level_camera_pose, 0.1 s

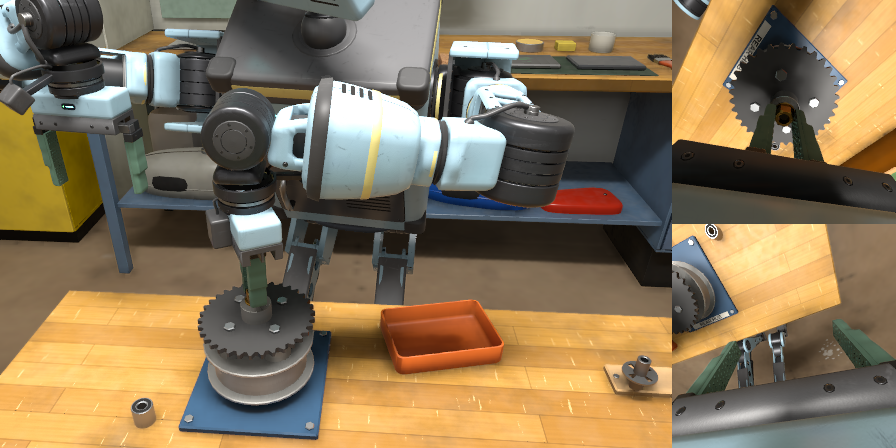R -317 320 685, 1 100 -1, -97 1 22, 110. L -101 414 565, 0 100 1, 38 1 -92, 21. Base. Camera 1344, 0 49 87, 100 0 0
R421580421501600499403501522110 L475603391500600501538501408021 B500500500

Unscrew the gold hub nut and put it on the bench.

L475603391500600501540501409000
